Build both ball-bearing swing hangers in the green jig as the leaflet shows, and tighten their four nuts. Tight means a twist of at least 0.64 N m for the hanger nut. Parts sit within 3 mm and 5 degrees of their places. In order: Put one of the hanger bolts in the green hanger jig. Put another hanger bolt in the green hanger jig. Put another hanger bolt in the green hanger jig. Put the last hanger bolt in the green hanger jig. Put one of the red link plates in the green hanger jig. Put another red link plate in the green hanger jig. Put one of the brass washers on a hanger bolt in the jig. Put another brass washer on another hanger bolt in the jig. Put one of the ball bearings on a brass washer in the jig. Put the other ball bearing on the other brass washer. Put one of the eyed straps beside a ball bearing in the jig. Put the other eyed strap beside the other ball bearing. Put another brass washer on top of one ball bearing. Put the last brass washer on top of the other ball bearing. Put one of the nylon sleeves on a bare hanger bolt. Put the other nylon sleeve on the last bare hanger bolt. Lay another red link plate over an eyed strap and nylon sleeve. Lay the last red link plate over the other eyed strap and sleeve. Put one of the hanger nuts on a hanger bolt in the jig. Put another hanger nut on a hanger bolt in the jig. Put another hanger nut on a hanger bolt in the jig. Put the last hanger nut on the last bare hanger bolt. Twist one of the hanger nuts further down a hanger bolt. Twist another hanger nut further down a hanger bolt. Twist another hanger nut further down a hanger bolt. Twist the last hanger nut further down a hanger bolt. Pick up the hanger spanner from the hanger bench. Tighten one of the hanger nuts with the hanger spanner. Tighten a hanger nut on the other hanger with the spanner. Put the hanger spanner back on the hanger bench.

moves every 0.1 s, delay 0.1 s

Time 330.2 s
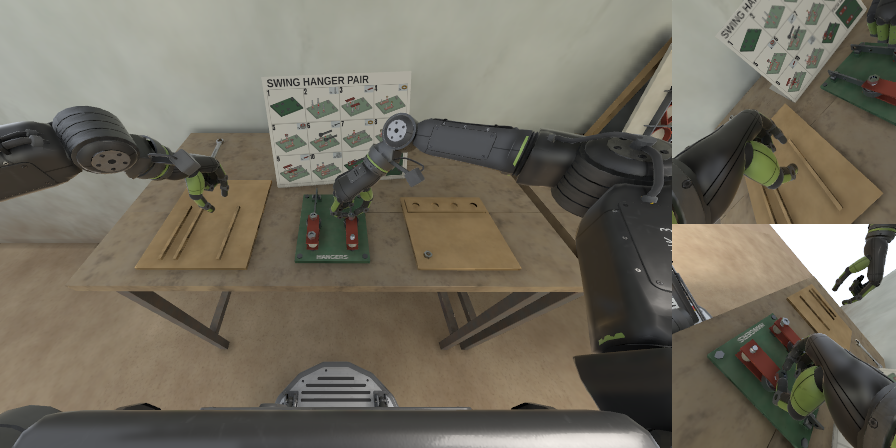C550 R509605344501600500404501474005t517532607i519560607m506544565r490542557l478541552e589545308 L435587343499600499474499404021t515479624i515428625m507456574r490460566l479461559e374534265 E500550

hold
hold
hold
hold
R501504499
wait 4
R500504499
hold
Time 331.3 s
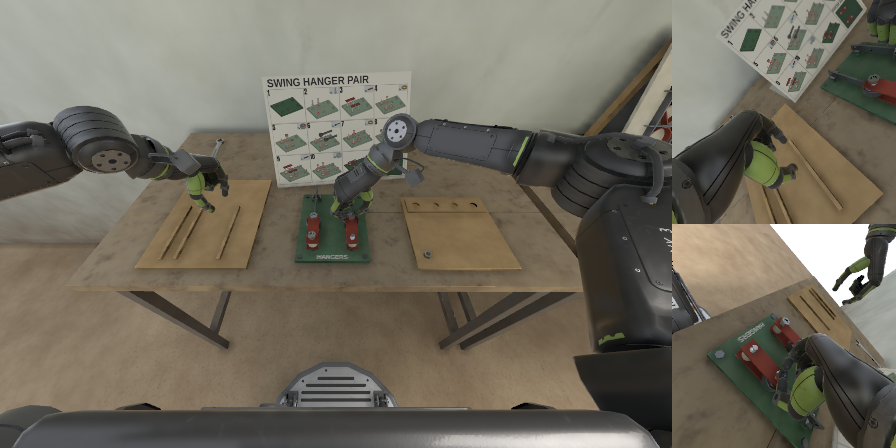C550 R509605345501600500404501474005t517532606i519560607m506544565r490542557l478541552e589545308 L435587343499600499474499404021t515479624i515428625m507456574r490460566l479461559e374534265 E500550

hold
R501504499
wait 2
R502501498
R503498498
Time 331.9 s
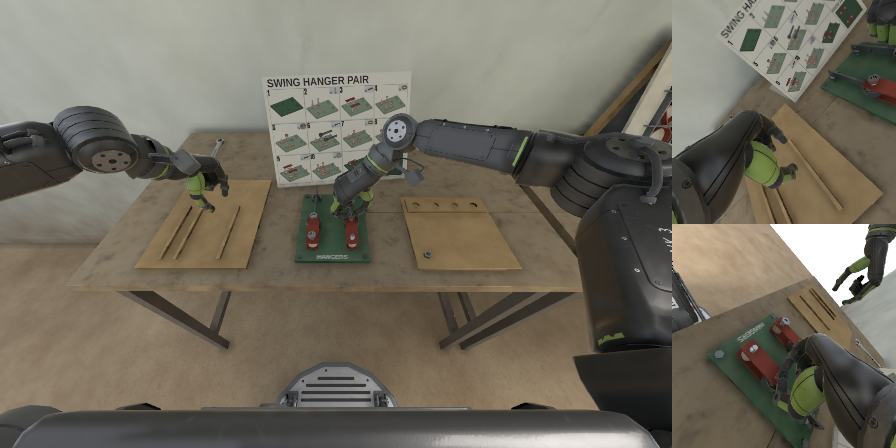C550 R510605344501600500404501474005t517532606i519560607m506544565r490542557l478541552e589545308 L435587343499600499474499404021t515479624i515428625m507456574r490460566l479461559e374534265 E500550

R503496498
R502493498
hold
Rt501503498i500498500
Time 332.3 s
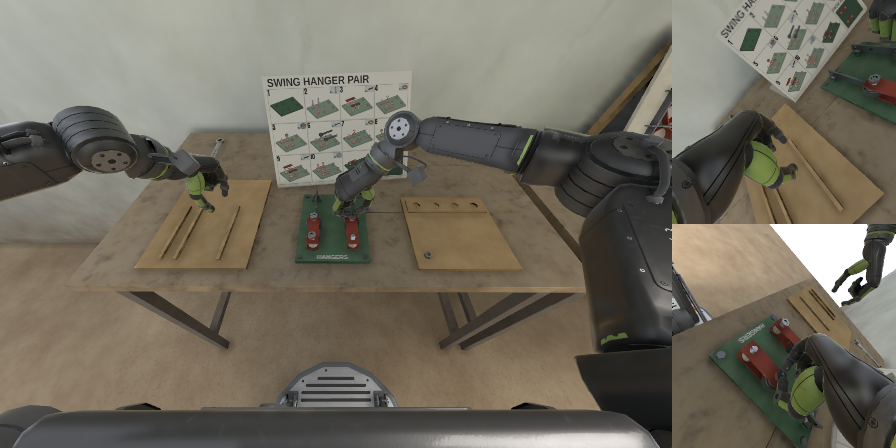C550 R510603344501600500404501474001t517534606i519556605m506544565r490542557l478541552e590544307 L435587342499600499474499404021t515479624i515428625m507456574r490460566l479461559e374534264 E500550

hold
Rt501503501i500498503m500499510r500498509l501498507
Rt500503502
Rt500503502i500497502
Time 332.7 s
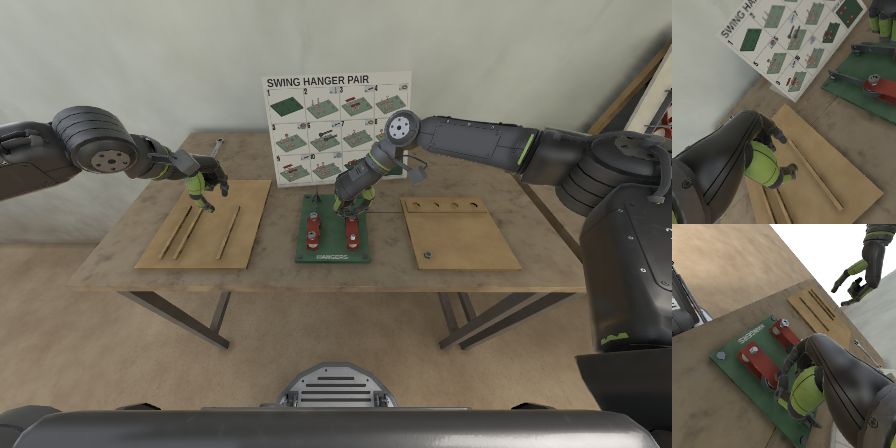C550 R510603344501600500404501474000t518538606i519554608m506543573r490540565l479539558e590544307 L435587342499600499474499404021t515479624i515428625m507456574r490460566l479461559e374534264 E500550

Rt500503501i500497500l500500502
R499501500t500504500
R497502501500501499500t500504500
Rt500501499i500497499m500500499
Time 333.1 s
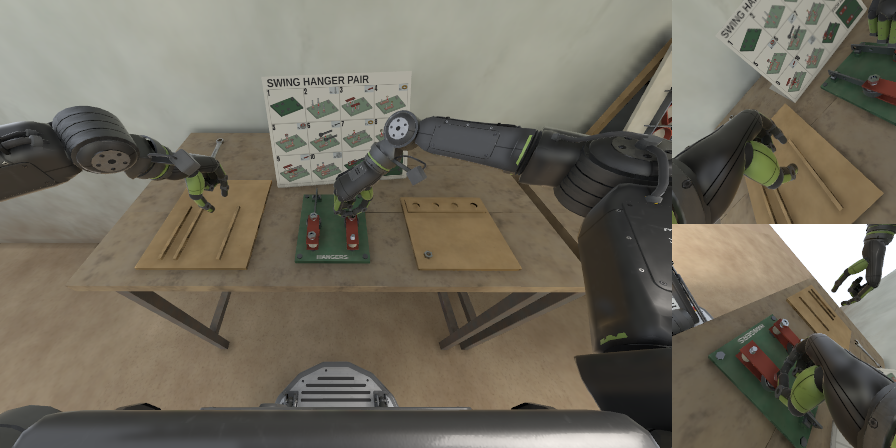C550 R509604344502600499403501474000t518541607i519552608m506543574r490540566l479539559e589544307 L435587342499600499474499404021t515479624i515428625m507456574r490460566l479461559e374534264 E500550

Rt500502498i500496498m500500498r500500498l500500498
Ri501496498m500500497r500500497
R501498499t500502499i500498499r500500498
R501496498t500497500i500504500m500500499
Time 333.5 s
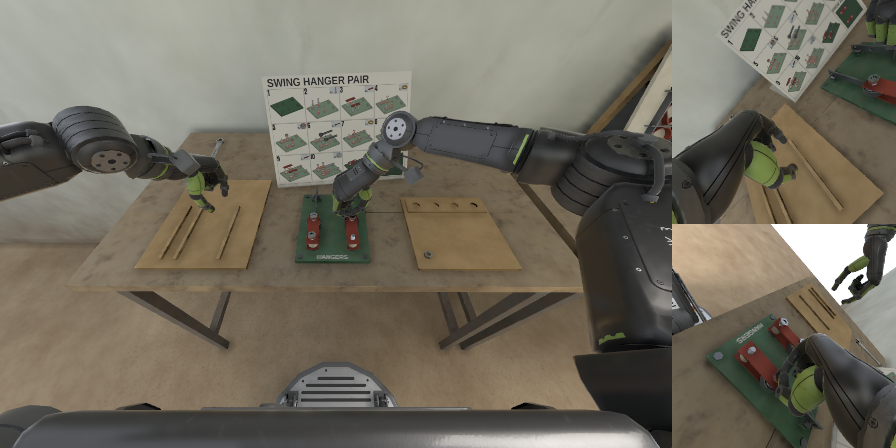C550 R509604344502600500403502475000t517540606i519551608m506543571r490540564l479539557e589544307 L435587342499600499474499404021t515479624i515428625m507456574r490460566l479461559e374534264 E500550

R502494498t500490500i499512500m500500502r500500502l500500501
R504494497t500486500i498516499l500500502
R505495496t500488501i498513500r500500502
Rt500493500m500501501
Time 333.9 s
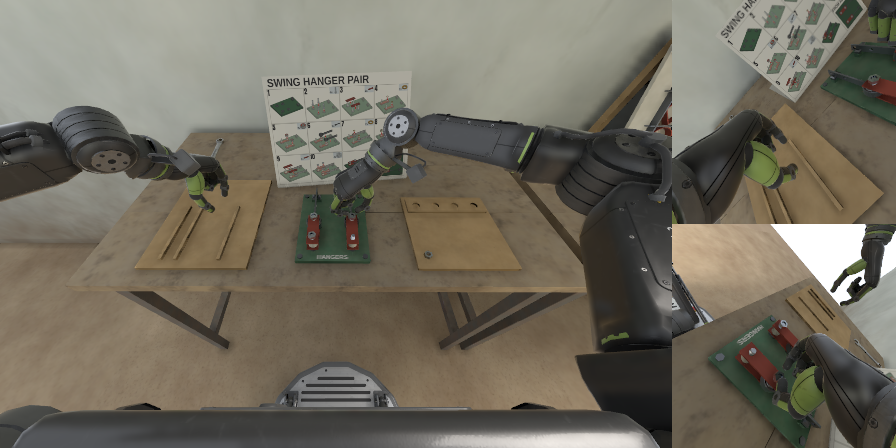C550 R510602343502600500403502474012t517528606i518566607m506543573r490540565l478539559e590543307 L435587342499600499474499404021t515479624i515428625m507456574r490460566l479461559e374534264 E500550

R502498499
Ri500501500m500500501
hold
hold
R501502499500496501500
